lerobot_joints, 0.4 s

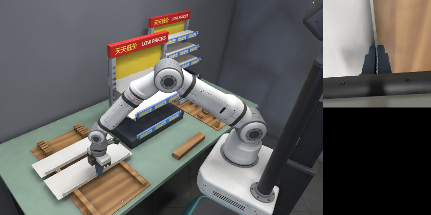R joints -34 54 89 4 35 -47, 559 350 41, 1 5 -100, -98 21 0, 3. Torso joints 450. Base. Camera -20 883 937, 40 -72 -57, -84 -53 8
{"j1.pos": -34.2, "j2.pos": 54.4, "j3.pos": 88.5, "j4.pos": 3.9, "j5.pos": 34.9, "j6.pos": -46.8, "grip.pos": 3, "t1.pos": 450.3, "forward.pos": 0.0, "left.pos": 0.0, "turn_left.pos": 0.0}

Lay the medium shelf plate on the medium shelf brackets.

{"j1.pos": -34.2, "j2.pos": 52.5, "j3.pos": 89.1, "j4.pos": 3.8, "j5.pos": 36.1, "j6.pos": -46.6, "grip.pos": 0, "t1.pos": 450.4, "forward.pos": 0.1, "left.pos": 0.0, "turn_left.pos": 0.0}
